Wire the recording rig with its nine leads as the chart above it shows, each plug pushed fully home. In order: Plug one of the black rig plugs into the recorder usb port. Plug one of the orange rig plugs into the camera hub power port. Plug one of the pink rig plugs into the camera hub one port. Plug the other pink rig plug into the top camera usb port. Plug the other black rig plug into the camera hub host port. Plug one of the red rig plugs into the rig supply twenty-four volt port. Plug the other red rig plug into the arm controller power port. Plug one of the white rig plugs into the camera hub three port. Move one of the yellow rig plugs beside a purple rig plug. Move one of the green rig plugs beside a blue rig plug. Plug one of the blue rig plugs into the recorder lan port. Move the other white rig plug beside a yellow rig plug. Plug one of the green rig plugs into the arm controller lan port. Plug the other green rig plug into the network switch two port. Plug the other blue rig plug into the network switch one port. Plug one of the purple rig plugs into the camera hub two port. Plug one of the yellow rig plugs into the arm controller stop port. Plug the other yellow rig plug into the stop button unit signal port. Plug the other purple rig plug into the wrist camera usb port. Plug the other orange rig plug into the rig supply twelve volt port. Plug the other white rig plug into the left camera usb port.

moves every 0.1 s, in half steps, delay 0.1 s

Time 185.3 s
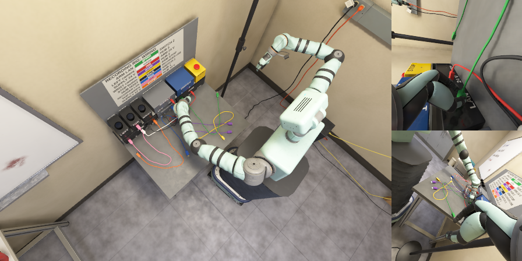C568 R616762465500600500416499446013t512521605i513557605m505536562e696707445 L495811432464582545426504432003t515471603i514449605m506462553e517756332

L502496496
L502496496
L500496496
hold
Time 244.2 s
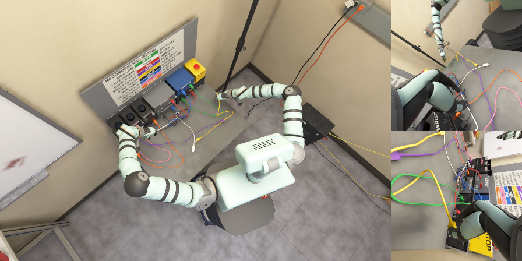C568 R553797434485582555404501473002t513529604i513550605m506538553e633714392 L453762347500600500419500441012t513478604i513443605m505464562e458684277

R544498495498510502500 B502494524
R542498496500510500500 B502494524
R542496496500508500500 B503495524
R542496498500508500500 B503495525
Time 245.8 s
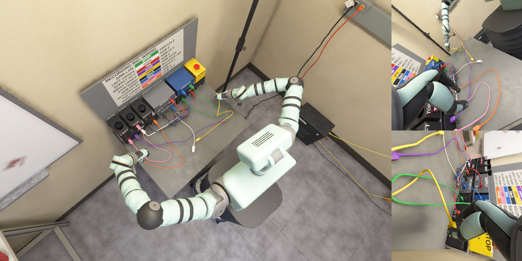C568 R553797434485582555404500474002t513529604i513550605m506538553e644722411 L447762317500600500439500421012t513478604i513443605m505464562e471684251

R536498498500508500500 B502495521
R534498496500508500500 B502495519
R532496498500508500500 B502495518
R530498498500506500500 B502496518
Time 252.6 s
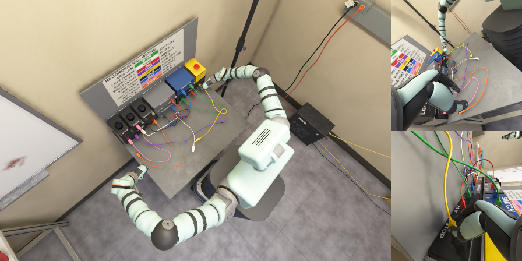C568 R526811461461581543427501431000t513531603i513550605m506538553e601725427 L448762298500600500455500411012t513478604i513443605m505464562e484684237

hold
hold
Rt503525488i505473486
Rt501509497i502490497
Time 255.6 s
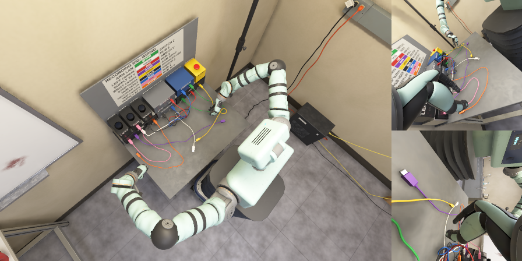C568 R537795401442581501499501400009t513524604i513555606m505536562e612707425 L448762298500600500455500411012t513478604i513443605m505464562e484684237

R461510404500462500500e406508487
R463514410500462500500
R467520422500462500500
R473530434498462500500
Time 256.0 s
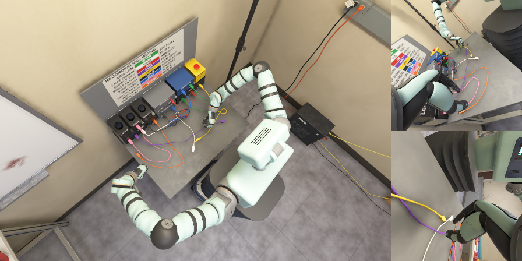C568 R528798379445582484528500404009t513524604i513555606m505536562e592709422 L447762298500600500455500411012t513478604i513443605m505464562e484684237

R477536446498464502500
R484534460500470502500
R488526472500478500500
R496512484500488500500
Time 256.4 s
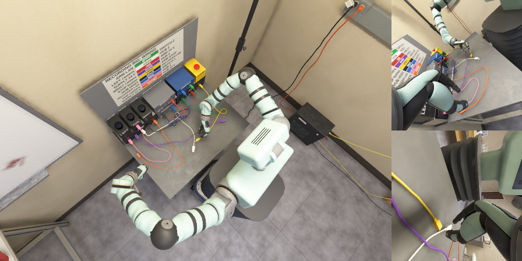C568 R523806366451582470553500415009t513524604i513555606m505536562e577717417 L447762298500600500455500411012t513478604i513443605m505464562e484684237

R502502494
hold
hold
hold
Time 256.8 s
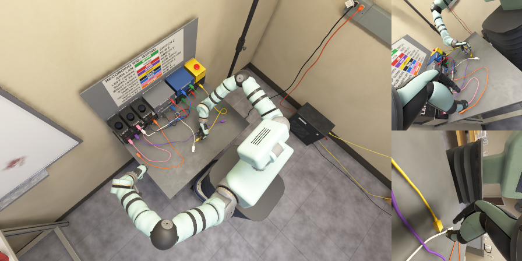C568 R522808364453582467557500418009t513524604i513555606m505536562e574719416 L447762298500600500455500411012t513478604i513443605m505464562e484684237

hold
R502498502
R502498504
hold
hold
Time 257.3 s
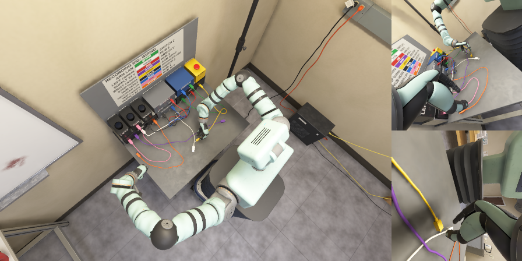C568 R522808365453582467557500418009t513524604i513555606m505536562e574719416 L447762298500600500455500411012t513478604i513443605m505464562e484684237

hold
R504514500
R504530498
R504534498
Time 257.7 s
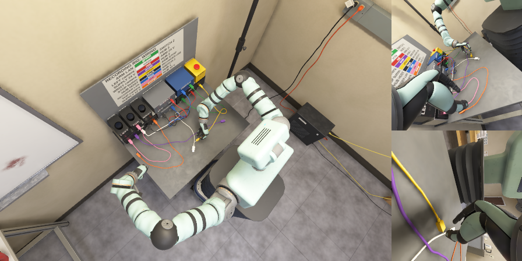C568 R522811365453582467557500418009t513524604i513555606m505536562e573720416 L447762298500600500455500411012t513478604i513443605m505464562e484684237

R504530500
R504522500
R504516500
R502508500
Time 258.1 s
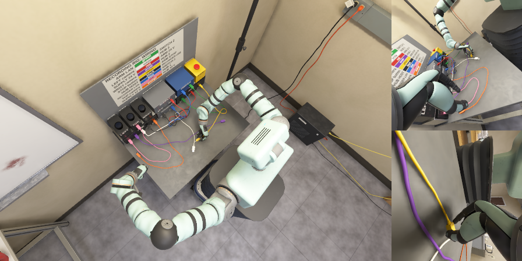C568 R522818365453582467557500418009t513524604i513555606m505536562e572727415 L447762298500600500455500411012t513478604i513443605m505464562e484684237

hold
hold
Rt500503500i500496500
Rt500505500i501494500
Ri501494500
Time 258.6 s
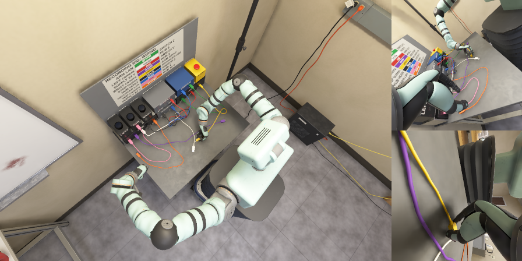C568 R522818365453582467557500418007t513525604i513553606m505536562e572727415 L447762298500600500455500411012t513478604i513443605m505464562e484684237

Rt500505500i501493500
Rt501503499i501494498
Rt501510496i502488495m500500498
Rt502516493i503483492m500500497
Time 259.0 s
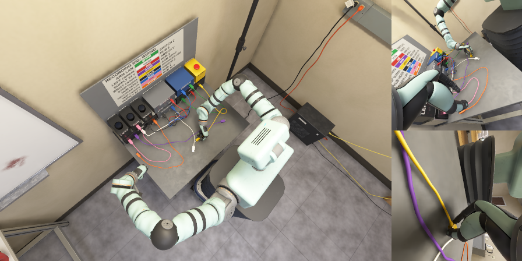C568 R522818364453582467557500418004t513527605i513550606m505536562e572727415 L447762298500600500455500411012t513478604i513443605m505464562e484684237

Rt501513496i502489496
R502496500t501507498i501494498m500500497
R504484502
R506470504500504502500m500500497
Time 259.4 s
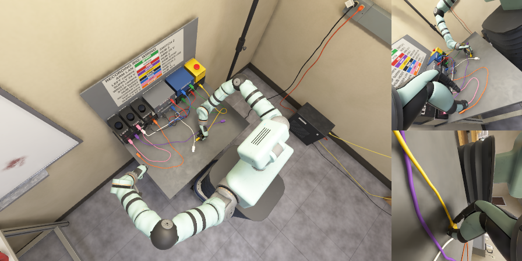C568 R522818365453582467557500418003t513528604i514549605m505537559e572727415 L447762298500600500455500411012t513478604i513443605m505464562e484684237

R510452514500512502500
R516438524500518500500
R524428538500528500500t501508498i501492497m500500498
R531426550500536500500t501509497i501490496m500500498e576438523
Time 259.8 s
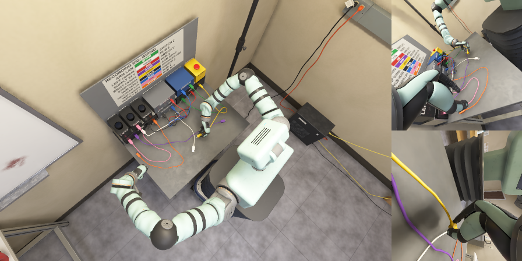C568 R524807369449582473548501412003t513528604i513550605m505537556e578719418 L447762298500600500455500411012t513478604i513443605m505464562e484684237

R535436562500542500500t502511497i502488496m500500498e586446521
R537448572498546500500t501513496i502487495m500501498e590458515
R537458580498548500500t502515495i503486494e594468511
R537462584500550500500t502516494i503484493e594476505
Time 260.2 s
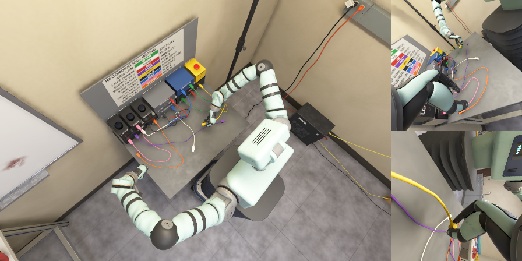C568 R532793386443582494511500401002t513528604i514549605m505537553e603705424 L448762298500600500455500411012t513478604i513443605m505464562e484684237

R537464584500550500500
R537462584500550500500
R537464582500550498500e588490489
R537464582500550498500e584496485
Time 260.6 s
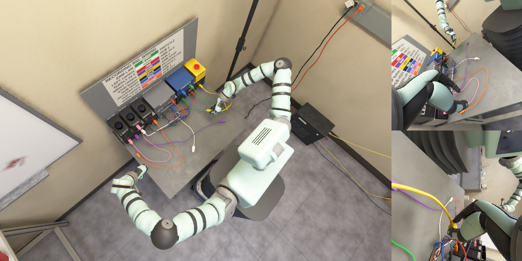C568 R540785406445582516473500404002t512529604i515549605m505538553e624701422 L448762298500600500455500411012t513478604i513443605m505464562e484684237

R533466582500550500500e574498483
R527472582502546500500e558504485
R513482580502538500500e530510494
R497496576500528500500
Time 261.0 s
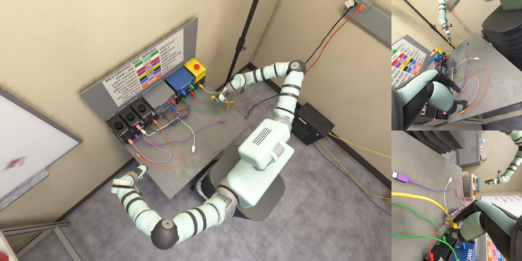C568 R546780425453582533442500419002t512529604i515549605m505538553e637701419 L448762298500600500455500411012t513478604i513443605m505464562e484684237

R481508572500520500500
R473514568502516500500
R471516568502516502500t504515495
R473518566502514502500
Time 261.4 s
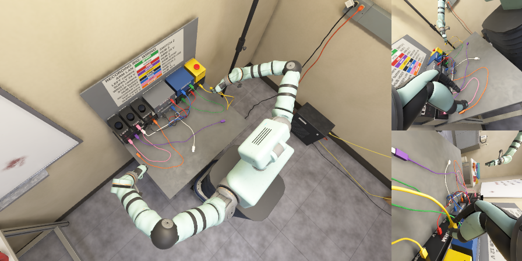C568 R541782439458582539432500426002t512529604i515549605m505538553e633704422 L447762298500600500455500411012t513478604i513443605m505464562e484684237

R475516556502512500500
R477510546502508500500
R480506530502504502500
R486504516
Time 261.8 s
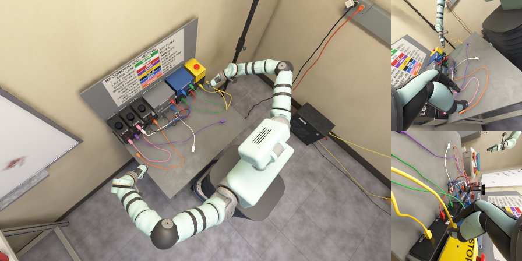C568 R536786451461582542427500432002t514528604i515549605m505538553e625709425 L448762298500600500455500411012t513478604i513443605m505464562e484684237

R494500506t503513495i501487495m500500499
Rt502508498i500492498
Rt502506498i500494498
hold
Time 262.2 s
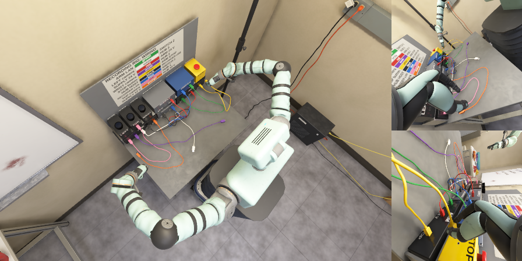C568 R534787453460582542427500432003t515528604i514550605m505538552e623710425 L448762298500600500455500411012t513478604i513443605m505464562e484684237

hold
Rt500506499
R500498498
hold
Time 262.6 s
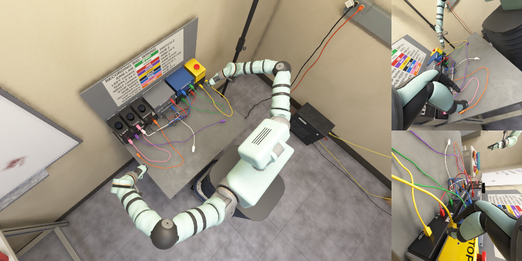C568 R534787453460581542427500432003t515528604i513550605m505538552e623710425 L448762298500600500455500411012t513478604i513443605m505464562e484684237

hold
R502496498
Rt500507498
hold
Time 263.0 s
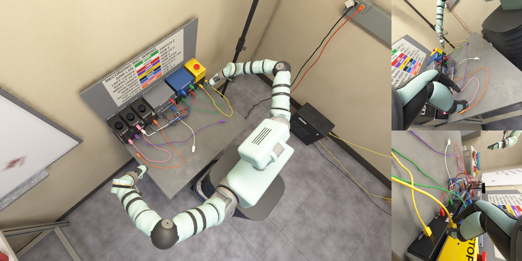C568 R534787453460581542427500432003t515528605i513550605m505538552e623710425 L448762298500600500455500411012t513478604i513443605m505464562e484684237

R496496502
R488494508
R484492512
R480492514
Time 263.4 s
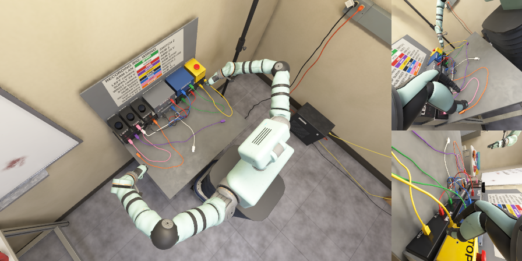C568 R532786455460582542427500432003t514528604i513550605m505538552e620711426 L448762298500600500455500411012t513478604i513443605m505464562e484684237

R480494516
R486496514
R492496510
R494500506
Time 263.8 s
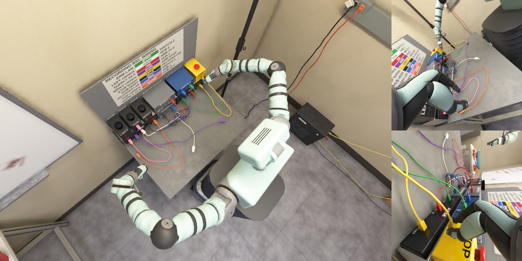C568 R529786458460582542427500432003t514528604i513550605m505538552e617712426 L447762298500600500455500411012t513478604i513443605m505464562e484684237

R498500506t499507498
hold
Rt498509497i501491497
Rt499511496i502489496
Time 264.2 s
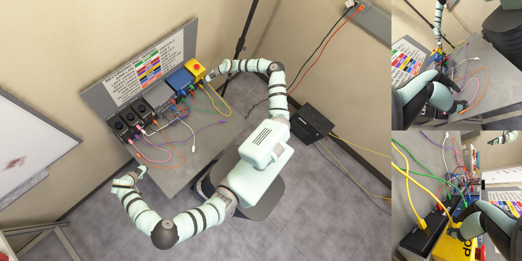C568 R528786459460582542427500432003t514528604i513550605m505538552e616712426 L448762298500600500455500411012t513478604i513443605m505464562e484684237

Rt499512496i502488496
R496498504t500516494i503483493
R492498512t500518493i503481492
R492496516
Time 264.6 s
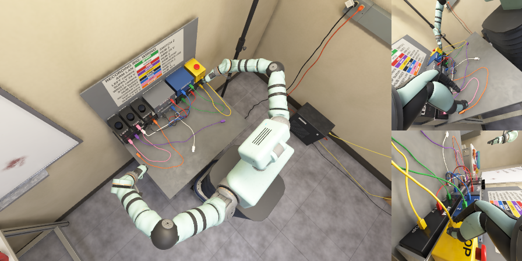C568 R528786459460582542427500432002t514529604i514549605m505538552e615713426 L448762298500600500455500411012t513478604i513443605m505464562e484684237

R492498516
R494498518502500500500
R494498518
R492500516
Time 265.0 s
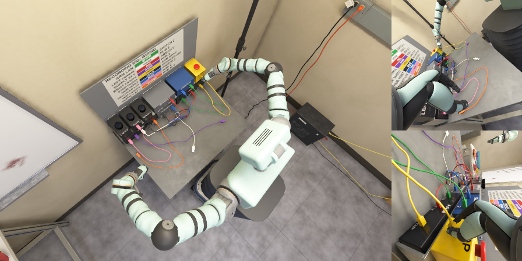C568 R526786461460582542427500431001t515530604i514550605m505538552e612714427 L448761298500600500455500411012t513478604i513443605m505464562e484684237

R494500512
R498498506
R500498498
R502498496
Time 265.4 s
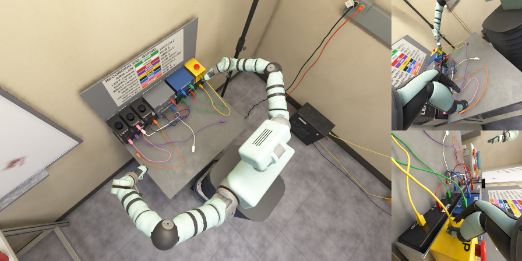C568 R526786461461582542427500432001t515530604i514549605m505538552e613714426 L448762298500600500455500411012t513478604i513443605m505464562e484684238

hold
hold
hold
Rt500509497i501490497
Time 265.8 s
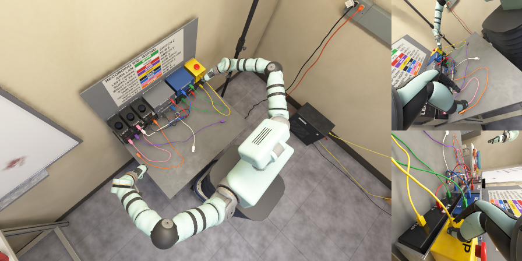C568 R526786461461581542427500432001t514530604i513549605m505538552e613713426 L448762298500600500455500411012t513478604i513443605m505464562e484684237

Rt501500500i500499500
Rt500499500i500501500
Rt500499500i500501500
Rt500498500i500502500
Rt500498500i500502500
Rt499494500i500505499m500499504
Rt499496500
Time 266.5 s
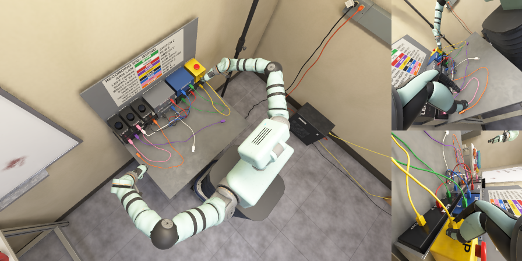C568 R526786461461581543427500432007t514526604i513553606m505538552e613713426 L448762298500600500455500411012t513478604i513443605m505464562e484684237

Rt499497500i500503500m500499506
Rm500500505
R504492496m500500505
R510482490t499499500m500500504
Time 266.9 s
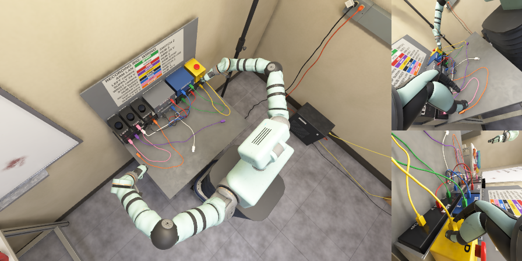C568 R526786461461581543427500432012t514522604i513557605m505536560e614713426 L448762298500600500455500411012t513478604i513443605m505464562e484684237

R516476482500504500500m500500502
R522474472500510500500
R528482460500522500500
R535496448498538500500
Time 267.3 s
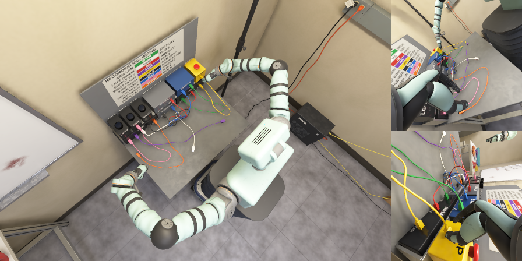C568 R530782456463581545423500436012t513522604i513557605m505536562e618708425 L448762298500600500455500411012t513478604i513443605m505464562e484684237

R539506436498550500500
R539512430500556500500e488444480
R539518430500558500500e486472490
R539526432500560498500e488508504
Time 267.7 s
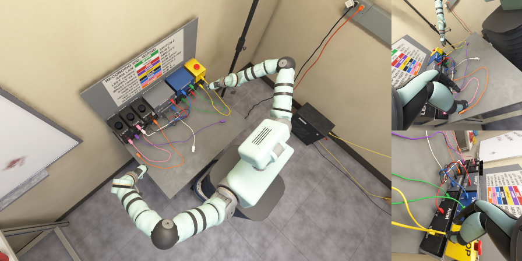C568 R540785441485582556403499476012t513521604i513557605m505536562e621696421 L448762298500600500455500411012t513478604i513443605m505464562e484685237

R535530432500560498500e482538516
R533536432500560498500e466558522
R529536432500560498500e440560521
R529536432502560498500e414554513
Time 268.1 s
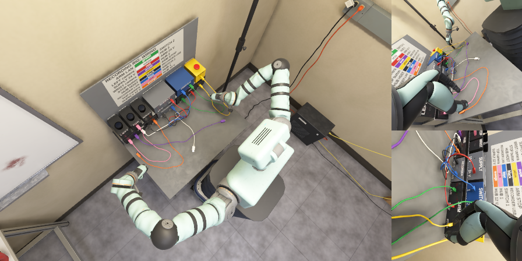C568 R547792427509582556401500516012t513521604i513557605m505536562e617703424 L448762298500600500455500411012t513478604i513443605m505464562e484684237

R527534432502560498500e398552503
R525534432502560500500e388550491
R525532436502560500500e386542479
R525532442502560500500e390532469
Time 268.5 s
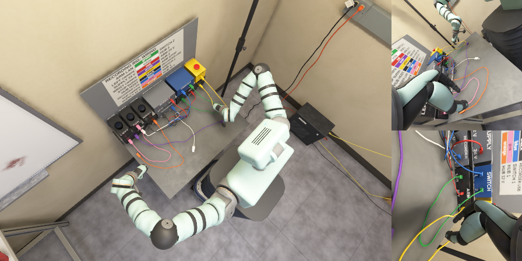C568 R554800412533582546418500558012t513521604i513557605m505536562e597715425 L447762298500600500455500411012t513478604i513443605m505464562e484684237

R523526448502560500500
R521522454502560498500
R518518462500554498500e430500459
R514514472500544500500
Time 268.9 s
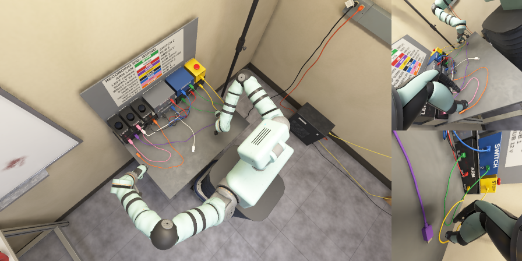C568 R560806400550582528451500587012t513521604i513557605m505536562e576720417 L447762298500600500455500411012t513478604i513443605m505464562e484684237

R510508484500530500500
R506502494500514500500
hold
hold
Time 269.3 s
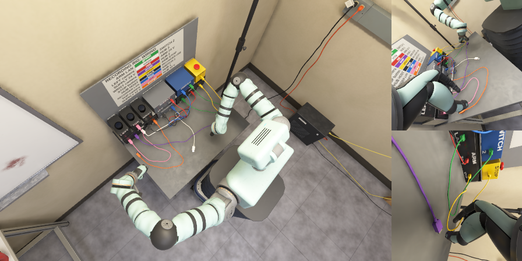C568 R561808397555582519467500595012t513521604i513557605m505536562e569719413 L447762298500600500455500411012t513478604i513443605m505464562e484684237

hold
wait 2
R502498502
hold
hold
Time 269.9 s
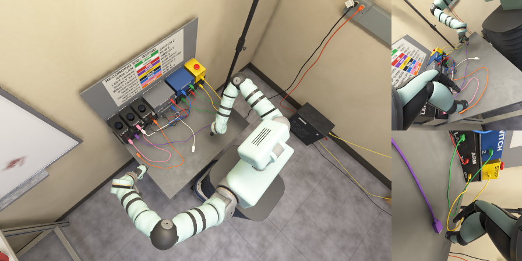C568 R561808397555582519467500595012t513521604i513557605m505536562e569719413 L447762298500600500455500411012t513478604i513443605m505464562e484684237

hold
R504516498
R504532498
R504536498
R504532498
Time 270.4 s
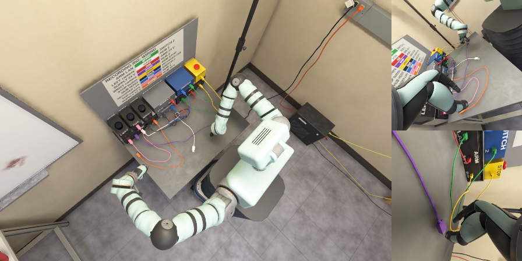C568 R561812397555582519467500595012t513521604i513557605m505536562e568723413 L447762298500600500455500411012t513478604i513443605m505464562e484684237

R504524500
R504516500
R502508500
hold
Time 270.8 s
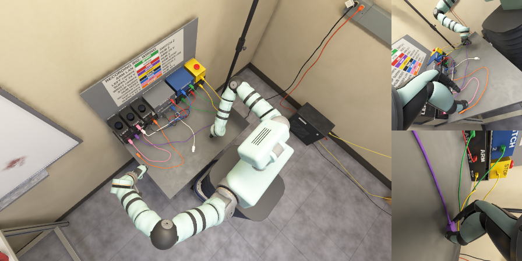C568 R562818397555582519467500595012t513521604i513557605m505536562e567728412 L447762298500600500455500411012t513478604i513443605m505464562e484684237

hold
Rt500502500i500498500
Rt500504500i500495500
hold
Rt500503501i500494500
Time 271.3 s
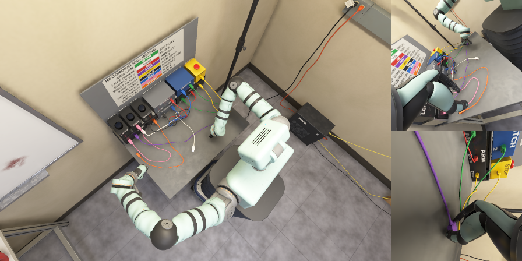C568 R561818397555582519467500595009t513524604i513555606m505536562e567728412 L447762298500600500455500411012t513478604i513443605m505464562e484684237

Rt500503501i501494500
Rt500502500i500499499
Rt501506498i501493497
Rt501512496i502486495m500500498
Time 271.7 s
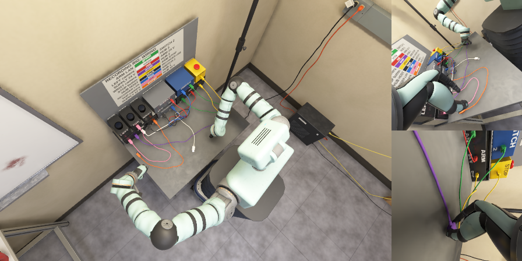C568 R561818397555582519467500595006t513525605i513552606m505536562e567728412 L447762298500600500455500411012t513478604i513443605m505464562e484684237

R502496500i502487496m500500497
R500486498t501507498i501493498
R498472494500498502500m500500497
R486454480500494502500
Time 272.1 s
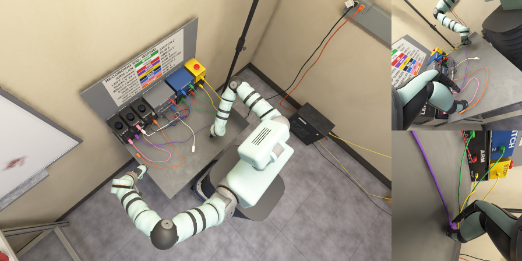C568 R561816396554582519467500594005t513526604i513551605m505536559e567727412 L447762298500600500455500411012t513478604i513443605m505464562e484684237

R474442466500490500500m500500497
R461434454500486498500t501509498i501492498
R451432447500480498500t501510497i502491497m500500497
R441438447500468500500t501512496i502489496e468458458
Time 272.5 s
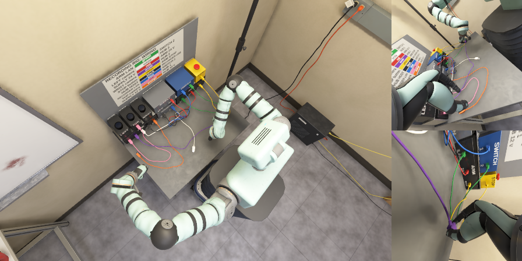C568 R552802387552582525456500590005t513526604i513551605m505536556e560713404 L447762298500600500455500411012t513478604i513443605m505464562e484684237

R433446451500458500500t501513495i502487495m500500498e478474470
R428454457500448500500t501515495i502485495m500501498e484488476
R424458459500440500500t502517494i503484494e492498490
R424460459500436500500e500514504
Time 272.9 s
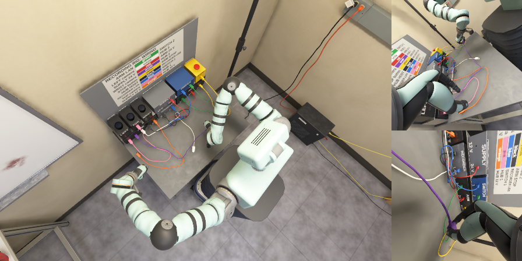C568 R538793378541582540430500571005t513526604i513550605m506537553e556709399 L447762298500600500455500411012t513478604i513443605m505464562e484684237

R422460459500436502500
R422460459500436502500
R424462461498434502500
R424462463498434502500
